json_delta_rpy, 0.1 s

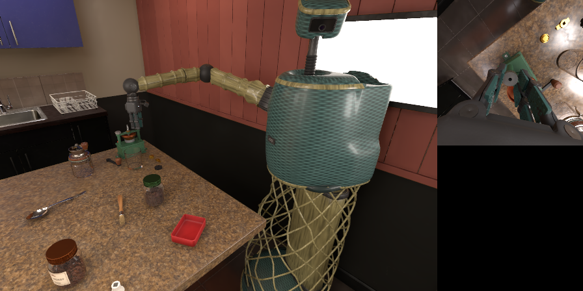R 773 -578 168, 0 0 -100, 46 89 0, 27. Base. Camera 730 838 637, -29 -86 -41, -95 32 0

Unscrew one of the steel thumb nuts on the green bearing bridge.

{"arm": {"rotation": {"roll": 0.0, "pitch": 0.0, "yaw": 10.1}, "grip": 0.00}}
